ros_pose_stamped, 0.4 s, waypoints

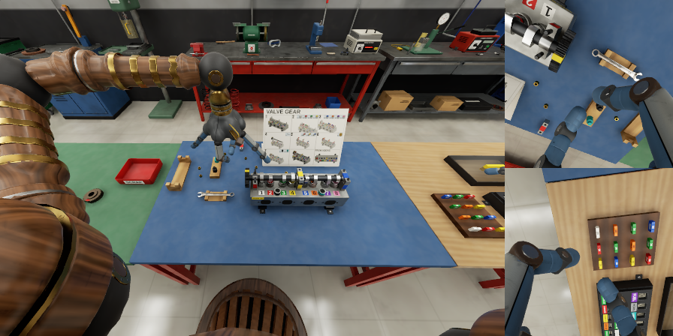R 500 -795 258, 0 0 -100, 74 -67 0, 39, tips 0 -29 179, 145 0 158, 0 29 178, -140 0 163. L 539 175 260, 1 0 -100, -99 11 -1, 18, tips 0 19 176, 143 0 160, 0 -18 175, -142 0 161. Base. Head 10 48. Camera 113 11 693, 65 12 -75, 18 -98 0
right_pose: {position: {x: 0.5003, y: -0.7949, z: 0.2581}, orientation: {x: -0.913, y: -0.407, z: 0.000, w: 0.001}}
right_gripper: {position: 0.0390}
right_thumb: {thumb_x: 0.0000, thumb_y: -0.0292, thumb_z: 0.1789}
right_index: {index_x: 0.1453, index_y: 0.0000, index_z: 0.1578}
right_middle: {middle_x: 0.0001, middle_y: 0.0294, middle_z: 0.1784}
right_ring: {ring_x: -0.1399, ring_y: 0.0000, ring_z: 0.1629}
left_pose: {position: {x: 0.5386, y: 0.1752, z: 0.2600}, orientation: {x: -0.668, y: 0.744, z: -0.005, w: 0.003}}
left_gripper: {position: 0.0178}
left_thumb: {thumb_x: 0.0000, thumb_y: 0.0195, thumb_z: 0.1759}
left_index: {index_x: 0.1434, index_y: 0.0000, index_z: 0.1597}
left_middle: {middle_x: 0.0002, middle_y: -0.0179, middle_z: 0.1749}
left_ring: {ring_x: -0.1422, ring_y: -0.0001, ring_z: 0.1610}
base: {forward: 0.0000, left: 0.0000, turn_left: 0.000}
head: {pan: 0.176, tilt: 0.841}

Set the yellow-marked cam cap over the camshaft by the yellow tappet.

right_pose: {position: {x: 0.5002, y: -0.7949, z: 0.2585}, orientation: {x: -0.914, y: -0.407, z: 0.000, w: 0.000}}
right_gripper: {position: 0.0387}
right_thumb: {thumb_x: 0.0000, thumb_y: -0.0291, thumb_z: 0.1789}
right_index: {index_x: 0.1451, index_y: 0.0000, index_z: 0.1580}
right_middle: {middle_x: 0.0001, middle_y: 0.0289, middle_z: 0.1783}
right_ring: {ring_x: -0.1455, ring_y: 0.0000, ring_z: 0.1572}
left_pose: {position: {x: 0.5116, y: 0.2586, z: 0.1951}, orientation: {x: -0.762, y: 0.648, z: -0.002, w: 0.001}}
left_gripper: {position: 0.0167}
left_thumb: {thumb_x: 0.0000, thumb_y: 0.0167, thumb_z: 0.1752}
left_index: {index_x: 0.1428, index_y: 0.0000, index_z: 0.1595}
left_middle: {middle_x: 0.0002, middle_y: -0.0139, middle_z: 0.1738}
left_ring: {ring_x: -0.1447, ring_y: -0.0001, ring_z: 0.1593}
base: {forward: 0.0001, left: -0.0001, turn_left: 0.000}
